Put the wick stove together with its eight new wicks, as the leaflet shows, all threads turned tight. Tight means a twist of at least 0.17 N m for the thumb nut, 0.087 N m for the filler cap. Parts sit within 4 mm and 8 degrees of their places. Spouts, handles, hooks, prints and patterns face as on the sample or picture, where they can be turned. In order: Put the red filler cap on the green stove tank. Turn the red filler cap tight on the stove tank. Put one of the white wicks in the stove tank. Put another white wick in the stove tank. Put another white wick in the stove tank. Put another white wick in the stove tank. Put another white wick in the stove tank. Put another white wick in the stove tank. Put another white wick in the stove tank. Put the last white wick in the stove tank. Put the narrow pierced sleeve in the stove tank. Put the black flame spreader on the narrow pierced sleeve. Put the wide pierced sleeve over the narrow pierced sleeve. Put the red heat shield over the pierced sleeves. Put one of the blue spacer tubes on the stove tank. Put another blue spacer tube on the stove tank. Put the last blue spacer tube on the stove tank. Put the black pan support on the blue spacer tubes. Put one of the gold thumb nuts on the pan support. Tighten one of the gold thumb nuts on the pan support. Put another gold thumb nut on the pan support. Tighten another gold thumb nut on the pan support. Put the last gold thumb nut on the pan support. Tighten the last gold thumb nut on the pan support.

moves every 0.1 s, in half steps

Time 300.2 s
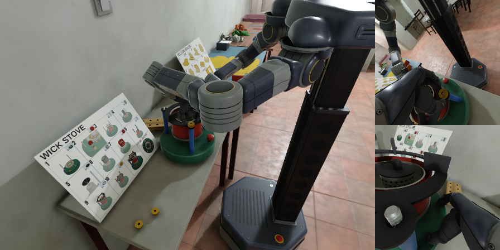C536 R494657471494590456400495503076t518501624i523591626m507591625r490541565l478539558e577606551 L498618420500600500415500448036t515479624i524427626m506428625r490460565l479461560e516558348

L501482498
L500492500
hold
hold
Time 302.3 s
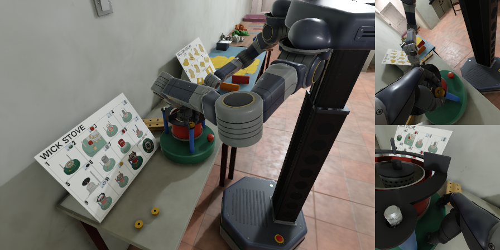C536 R494657471494590456400495503076t518501624i523591626m507592625r490541565l478539558e577606551 L498622420500600500445500417021t516471624i524435625m506435625r490460566l479461559e524561339

L502500501500508500500t503467486i498517494m499514494l501500497
L501498503500508500500t503468485i498517494r500500497
L501498503500512500500t503467485i497519493m500513494r500500497l501499497
L503498503502530501500r500500497e479500522
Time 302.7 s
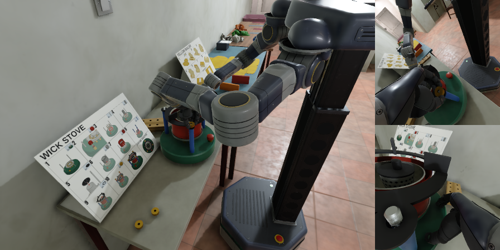C536 R494657471494590456400495503076t518500624i523591626m507591625r490541565l478539558e577606551 L498623420500600500437500423017t517469624i524435625m506438624r491460562l479460555e523562340

L503498503500550500500r500500497l500500498
L504498501500558500500m499512495r500500497l500500498e457494548
L504498501500556500500
L504498500500536500500t496467485i497520493m500509496r499499498l500499498
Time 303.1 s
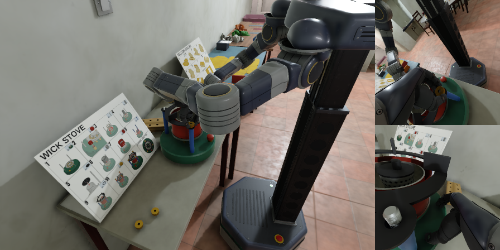C536 R494657471494590456400495503076t518500624i523591626m507591625r490541565l478539558e577606551 L497623420500600500413500450015t523469624i523435625m505441623r491460559l479460553e515561349

Lt493468485
hold
Lt491468485r500499499l500499499
Lt493476491i499516495m501506498
L505500498t497491498i500506499m500502499
Lt500501500i500499500m500499500r500501501l500501501
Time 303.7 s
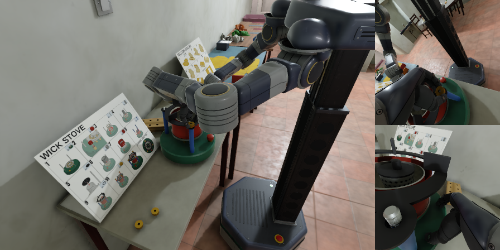C536 R494657471494590456400495503076t518500624i523591626m507591625r490541565l478539558e577606551 L498623421500600501411500454017t525470624i523434625m505441623r490459557l478459551e514561350

Lt500502500i500498500m500498500
L503498497498502499500t499502500i500496500m500496500
L503484497t499503500i500496500m500495500
L503470497t494507500i500495500m501489501r500500502l500500502
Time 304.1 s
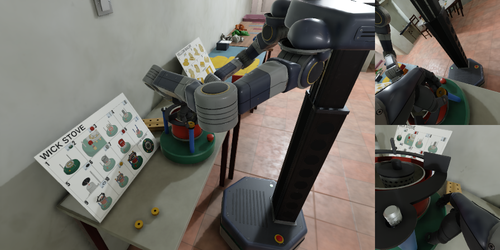C536 R494657471494590456400495503076t518501624i523591626m507591625r490541565l478539558e577606551 L498620421500600500411500455025t524473624i522430625m505437623r490460558l478460552e514561350

L501466496t492507500i501498500m501490502r500499505
L501470498t493504500i501499500l501501505e501482498
L500482500t496501500m501498501r500501503e497482501
Lt498500500r500501503l500500503e499494502
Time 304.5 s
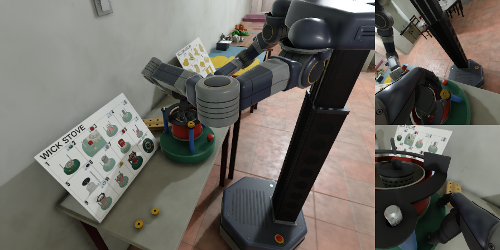C536 R494657471494590456400495503076t518501624i523591626m507592625r490541565l478539558e577606551 L498615420500600500411500455036t516479624i523428625m506428625r490460563l479461557e514557350

Lr500500502l500500502
Lt499500500r500500502
hold
Lr500500501l501500501
R503512497 L500498496i500499500m500499500
R508492501501504503500 L489490479500498500500
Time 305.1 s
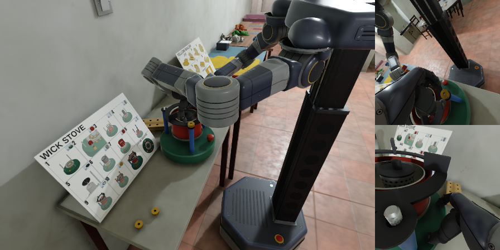C536 R494657471494590456400495503076t518501624i523591626m507592625r490541565l478539558e577606551 L498615420500600500411500455036t515479624i523428625m506428625r490460566l479461559e514557350

R517468507499506502500 L479482460500492500500
R534438518497514503500t498499500i500501500m499501500r500500501l501500501e544498513 L479484451500486500500t500501500e522490472
R555422530497522503500e567498516 L479490449500480500500e524492471
R565420537495524502500e575498512 L479494449500472500500e530496469
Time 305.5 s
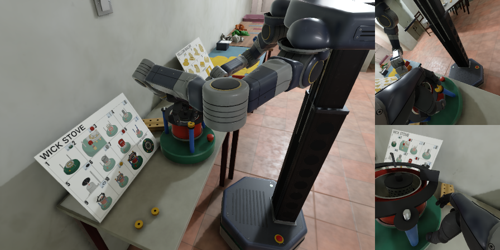C536 R499648474489589456401494511075t515502624i523592626m506592625r490541565l479539559e587606553 L493612411500600500415500448037t515479624i523427625m506427625r490460566l479461560e519555344

R565424530495526502500e569502504 L477496450499464502500e532500468
R563444499496530500500 L472498446499462502500e531500469
R554470466496532500500 L469498438500464500500e533502470
R536500447495532502500 L467500431500464500500e529500475
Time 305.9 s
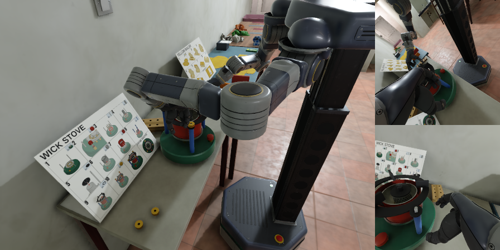C536 R514633475476587456407493536076t515502624i523592626m506593625r490541566l479539559e599612548 L486611398500600500434500425037t515480624i523427625m506427625r490460566l479461560e527555336

R519524445494532504500 L464500428500464500500e531500476
R509536456494532504500 L462502427500462500500e525502480
R504540469494534504500e482530452 L463504430500462500500e523504485
R498544478494536504500e469530458 L468510434497464501500e520506487
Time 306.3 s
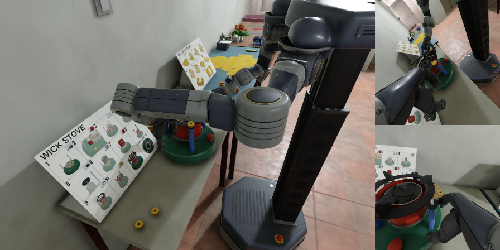C536 R515639466464584459418492556076t515502624i523592626m506593625r490541566l479539559e596621535 L478612383500600501455501411037t515480624i523427625m506427625r490460566l479461560e533556332

R492548482496536505500e469526458 L471516437497464501500e518510488
R491546484496532505500e476520456 L471522443500464500500e516512491
R495540485496528505500e486518458 L474528447500462500500e514516493
R498522493497518503500 L476534452499464502500e514520493
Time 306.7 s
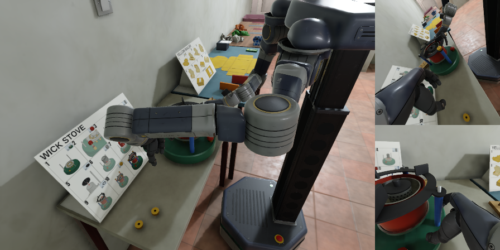C536 R513650462450581468437492577076t515502624i523592626m506593625r490541566l479539559e591626525 L470617368501600500486500401037t515480624i523427625m506427625r490460566l479461560e537558329

L480544458499464502500e511526494
L481562460499464502500e515534495
R501500503 L482580463499464502500e512540498
L487592473500464500500
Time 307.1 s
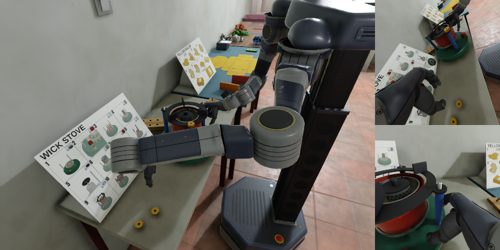C536 R512651462449581469439492579076t515502624i523592626m506593625r490541566l479539559e591627524 L465631358500600500514500401037t515480624i523427625m506427625r490460566l479461560e540566328

R502500501 L492600482500464500500
L497604492497468501500e512556507
L501602498497470501500e512550509
L502582501499476502500e509544510
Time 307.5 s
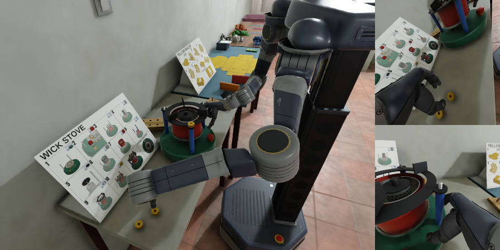C536 R512651462450581469439492579076t515502624i523592626m506593625r490541566l479539559e591627524 L464655355501600500539500408037t515480624i523427625m506427625r490460566l479461560e542578330

L504558501499484502500e507534509
L504530501499490502500e505518504
hold
hold
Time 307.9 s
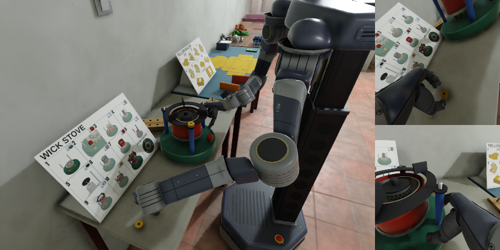C536 R512651462450581469439492579076t515502624i523592626m506593625r490541566l479539559e591627524 L464663355500600500547500412037t515480624i523427625m506427625r490460566l479461560e544583331

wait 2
L501498503
hold
L503496503
L503496503
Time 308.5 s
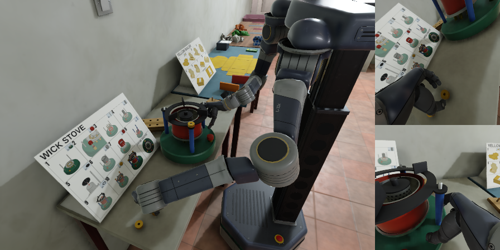C536 R512651462450581469439492579076t515502624i523592626m506593625r490541566l479539559e591627524 L464663356500600500547500412037t515480624i523427625m506427625r490460566l479461560e544583330

hold
hold
Le500510504
Le505528509
L503498503e510540513
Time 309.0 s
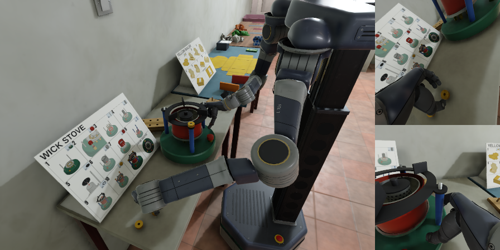C536 R512651462450581469439492579076t515502624i523592626m506593625r490541566l479539559e591627524 L464663356500600500547500412037t515480624i523427625m506427625r490460566l479461560e545585331

Le511542515
Le508542518
Le505540521
Le501540524
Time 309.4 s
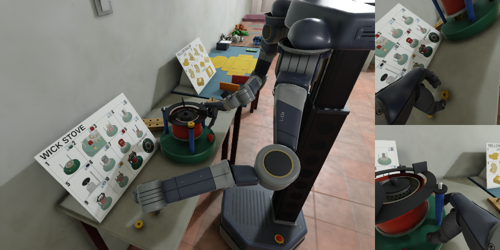C536 R512651462450581469439492579076t515502624i523592626m506593625r490541566l479539559e591627524 L464663356500600500547500412037t515480624i523427625m506427625r490460566l479461560e548595335

Le500538526
Le498536527
hold
L502498501
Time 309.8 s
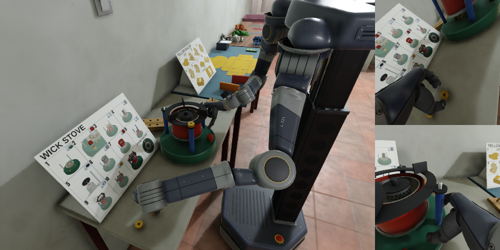C536 R512651462450581469439492579076t515502624i523592626m506593625r490541566l479539559e591626524 L464663356500600500547500412037t515480624i523427625m506427625r490460566l479461560e548601340

hold
hold
hold
L502512501
L503528499
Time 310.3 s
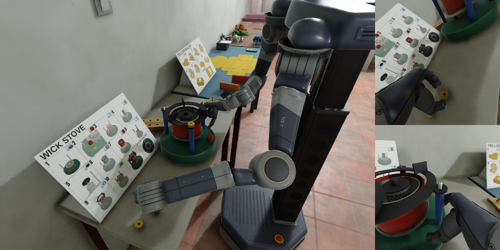C536 R512651462450581469439492579076t515502624i523592626m506593625r490541566l479539559e591626524 L464664356500600500547500412037t515480624i523427625m506427625r490460566l479461560e548602340

L504528501
L504522501
L502520501
L502518501
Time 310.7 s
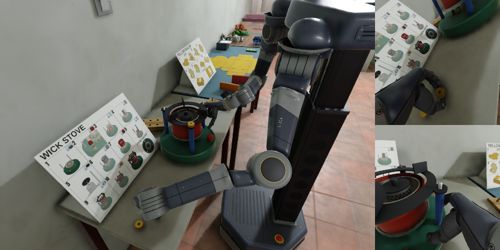C536 R512651462450581469439492579076t515502624i523592626m506593625r490541566l479539559e591626524 L464669356500600500547500412037t515480624i523427625m506427625r490460566l479461560e547603342

hold
L502502501
hold
hold
L502500501t500496500i500505500m500505500
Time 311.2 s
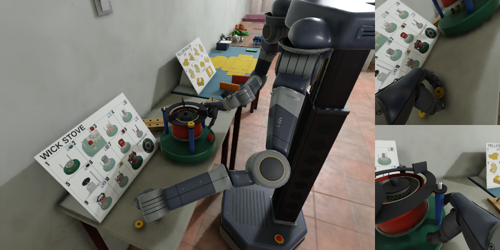C536 R513651462449581469439492579076t515502624i523592626m506593625r490541566l479539559e591626524 L464671356500600500547500412037t515480624i524428625m506428625r490460566l479461560e546603343

L502498501
Li500505500m500505500
Lt500497500i500506500m500505500
L504498501t500497500i500506500m500505500
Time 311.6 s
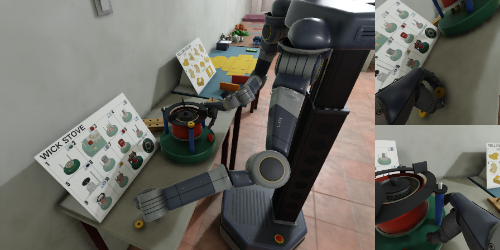C536 R512651462450581469439492579076t515502624i523592626m506593625r490541566l479539559e591626524 L464671356500600500547500412026t516475624i524434626m506435625r490460566l479461560e547604343

Li500506500m500505500
Lt499497501i500506500m500505500
Lt499501501i500502500m500505500
L502494501t500497499i500503499m500501499
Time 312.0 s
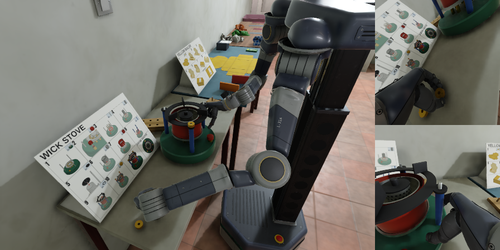C536 R512651462450581469439492579076t515502624i523592626m506593625r490541566l479539559e591626524 L464670356500600500547500412022t515475625i524438626m506439626r490460566l479461560e547604342

L502472501500498500500t501490497i499504498m500503498r500500498l500500498
L501444503500494500500t502486496i499506498m500504497r500500497
L504414506500490500500r500500497l500500497
L507396509500488500500t501487497i499508498m499506498r500500497
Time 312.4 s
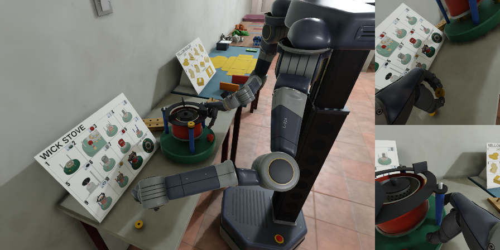C536 R512651462450581469439492579076t515502624i523592626m506593625r490541566l479539559e591626524 L464659356500600500550500414020t515473624i524438626m507439625r490460563l479460557e550602339

L509390516500486500500r500500497l501500498e522478472
L511392526500484500500t501487497r500500497l501499498e519476473
L518398537500482500500t501486497m500506498r500500497l500499498e517478479
L521402545500482500500i498508497l500500498e516480482
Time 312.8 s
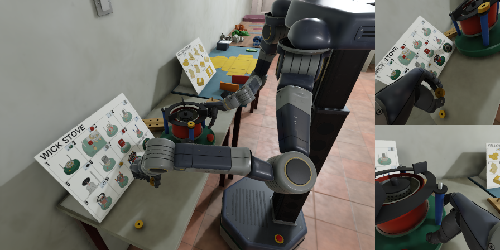C536 R512651462450581469439492579076t515502624i523592626m506593625r490541566l479539559e591627524 L467633362500600499562500422019t515473624i524438626m506439625r490460559l479460554e555597334

L525410555501482498500t502486496r500499497l500500498e510484485
L532416566503480499500e507486488
L536428577502480501500e503488493
L538440584500478500500r499499499l500499499e495490496
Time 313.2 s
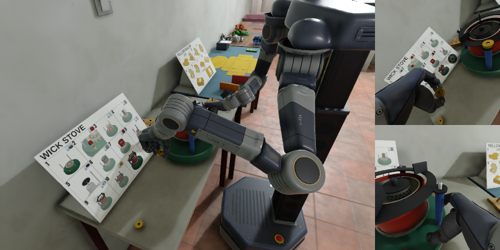C536 R512651462450581469439492579076t515502624i523592626m506593625r490541566l479539559e591627524 L474616377499600500573500432019t516473624i523438625m506439625r490459557l479460552e557594331

L541452592501478498500e485492500
L543462597501480498500e475492503
L545474599500482500500r500498499l500499499e465492508
L544484601502482501500e456494513
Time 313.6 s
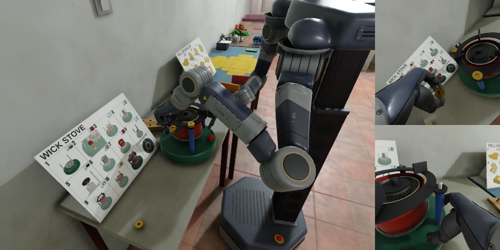C536 R512651462450581469439492579076t515502624i523592626m506593625r490541566l479539559e591627524 L483609399500600499583500444019t516473624i523438625m506439625r490458556l478458551e552592332

L546490602503482499500
L546494600501484498500
L546498600500484500500
L546500602500482500500
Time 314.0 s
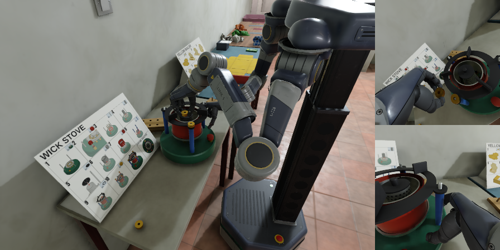C536 R512651462450581469439492579076t515502624i523592626m506593625r490541566l479539559e591627524 L493608421500600500589500455019t516473624i523438625m506439625r490457556l478458551e537591339

L546500602501480498500e398484578
L546502602503480499500e402482597
L546504602500478500500e406482618
L546504600500476500500e411460628
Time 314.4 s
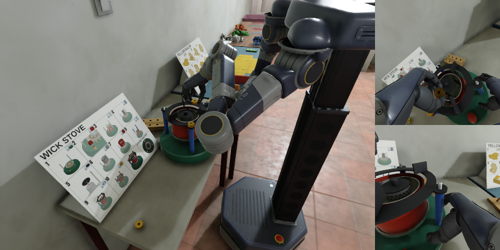C536 R512651462449581469439492579076t515502624i523592626m506593625r490541566l479539559e591627524 L503609443500600500595500470019t516473624i523438625m506439625r490457556l478458551e515588361

L548508601500482500500e423434624
L545512598500490500500e442430619
L536516577502494501500e466444592
L526520549503496499500e485464559
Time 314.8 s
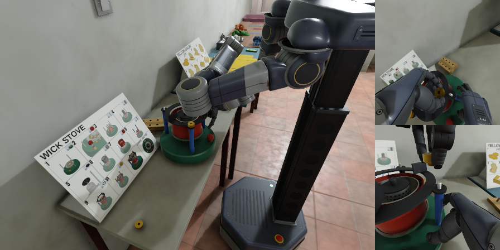C536 R513651462449581469439492579076t515502624i523592626m506593625r490541566l479539559e591627524 L512612462499600500597500478019t516473624i523438625m506439625r490457556l478458551e502574386

L513512522
L505504504t500486497i499508498
hold
L503498499500500500500
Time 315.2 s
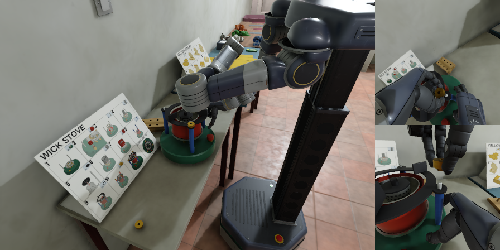C536 R512651462450581469439492579076t515502624i523592626m506593625r490541566l479539559e591627524 L512613464500600500598500478019t515473624i524438626m506439625r490457556l478458551e502572390

hold
hold
hold
hold
L501500496
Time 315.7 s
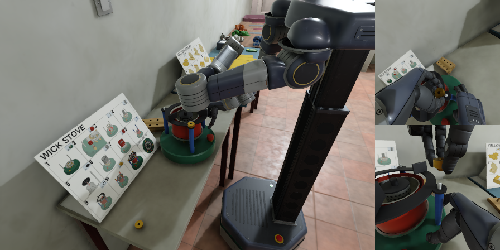C536 R512651462450581469439492579076t515502624i523592626m506593625r490541566l479539559e591627524 L512613464500600500598500478019t515473624i524438626m506439625r490457556l478458551e502572390

hold
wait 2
Lt502486496
hold
hold
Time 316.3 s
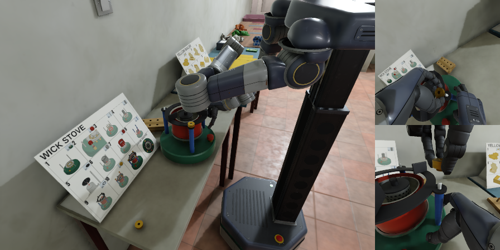C536 R512651462450581469439492579076t515502624i523592626m506593625r490541566l479539559e591627524 L512613464500600500598500478019t515473624i524438626m506439625r490457556l478458551e502572390

L501516498
L499532497
L500530500
L500522500
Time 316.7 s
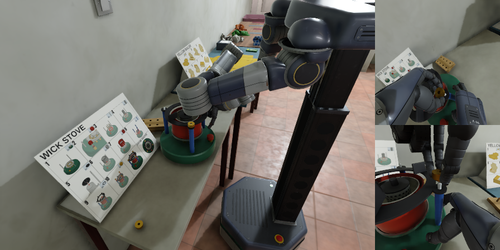C536 R512651462450581469439492579076t515502624i523592626m506593625r490541566l479539559e591627524 L512619463500600500598500478019t515473624i524438626m506439625r490457556l478458551e503575389

L503518499
L503514499e501500498
L503508499
hold
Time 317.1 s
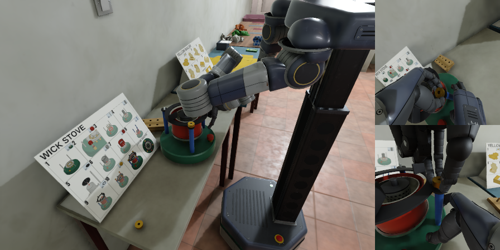C536 R513651462449581469439492579076t515502624i523592626m506593625r490541566l479539559e591627524 L512622463500600500598500478019t515473624i524438626m506439625r490457556l478458551e503576388

hold
R503514499e488496508 L502500501500544500500t501488497m500505498
R503528499e479494515 L502500501500588500500t501489497i499507498
R501526498e485494511 L503500499500600500500t502490497i499506498m500504498
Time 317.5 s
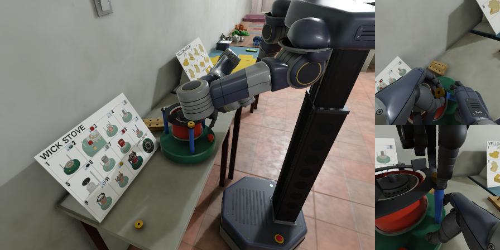C536 R513654462449581469439492579076t515502624i523592626m506593625r490541566l479539559e588626526 L512622464500600500585500448019t515473624i524438626m506439625r490457556l478458551e504572377

R501516498e496498505 L504502500500598500500t502491498m500503499
R502512501 L506502500500588500500t501492498i499506498e518452432
R502508501 L506500500501576498500e508418464
R502508501 L506500500501572498500i499506499e502390490
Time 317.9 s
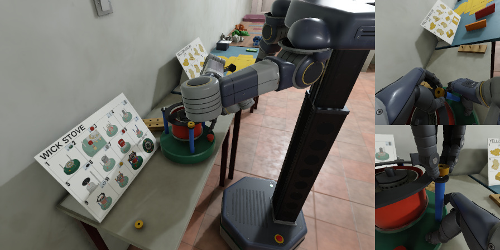C536 R512657462449580469439492579076t516501624i523592626m506593625r490541566l479539559e588625527 L512622464500600499534499406020t515473624i524437626m506438626r490457556l478458551e507559363

R502510501 L504500500501566498500t501493499e501418503
R502512501 L503500499501560498500r500500501
R503512499 L503500499500560500500
R501514498t495501500 L503500499500566500500i499505498l501501501e493556506
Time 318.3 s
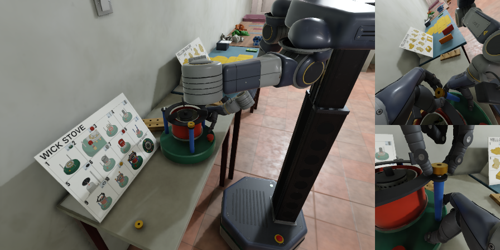C536 R513657462449580468439493579076t518501624i523592626m507593625r490541566l479539559e588625527 L512622464500600499492499400020t515473624i524438626m506439626r490457556l478458551e507554363

Rt494500500m499500501 L503500499500576500500
Rm499499501 L504500500500586500500e484550545
Rt492500500 L504500500500594500500
Rt492501500 L503500499500602500500e478518582
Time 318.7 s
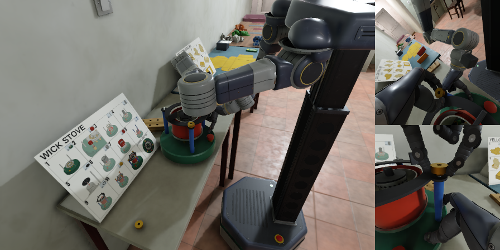C536 R513657462449580468439493579077t519501624i523592626m507592625r490541566l479539559e588625527 L513622464500600500430500429020t515474624i523438625m506439625r490457557l479459552e504564373

Rt491501500m499500501 L503500497500604500500
Rt490501500 L503500497500606500500e485496604
L503500497500606500500
Rt489501499m498500501 L501498496499600502500e498482598
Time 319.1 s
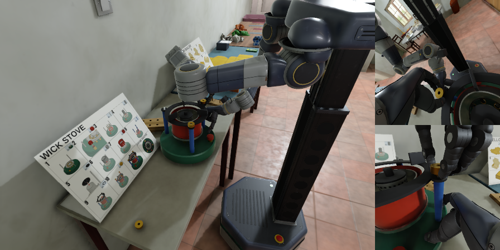C536 R513657462449580468439493579076t518501625i523592626m507592625r490541566l479539559e588625527 L513622464500600501400500501020t516474625i523438625m506440625r490457557l479459552e501565394

L501498496497564501500
Rt488502499 L501498498497524501500i500504499m500501499
Rt488502499
Rt487502499
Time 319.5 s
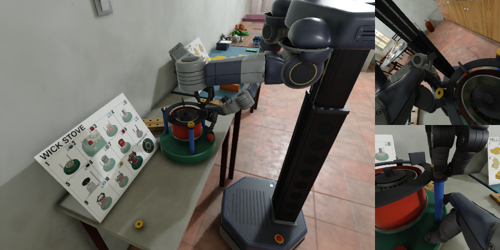C536 R512657462449580468439493579076t517501625i523592626m506593625r490541566l479539559e588625527 L513622464501600500405501530020t516474625i524438626m506439625r490457557l479459552e501563402

Lt500493498i500503499
Rt487502499m499499501 L501500498500494500500t500497500i500501500m500501500
L501500498500488500500t500501500i500499500m500499500
Rt486502499 L499498497500486500500t500502500i500498500m500498500
